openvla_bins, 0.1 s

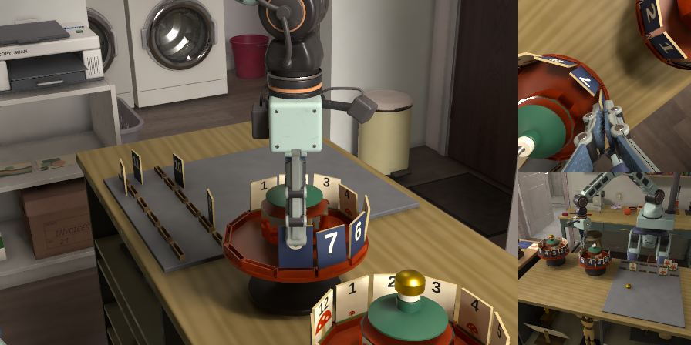R 47 71 890, 3 92 40, -3 40 -92, 2. Base. Camera 582, -3 -91 -40

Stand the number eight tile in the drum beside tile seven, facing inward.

128 130 129 128 128 128 0 128 128 128
